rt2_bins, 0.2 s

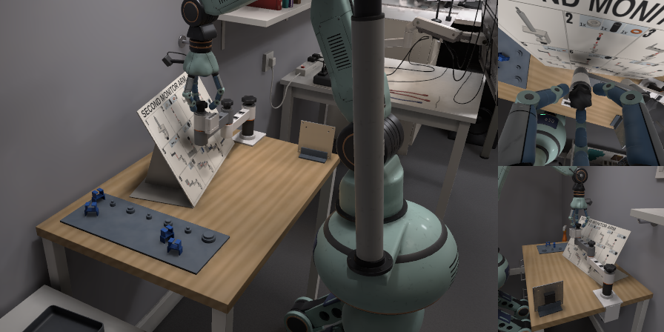R 448 -68 1030, 0 -1 -100, -15 -99 1, 43, tips 0 -29 147, 26 15 147, -26 15 147. Base. Camera -214 1012 1529, 37 -79 -48, -89 -45 5

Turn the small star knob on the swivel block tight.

0 128 128 128 129 128 209 179 128 128 128 128 128 128 128 128 128 128 128 128
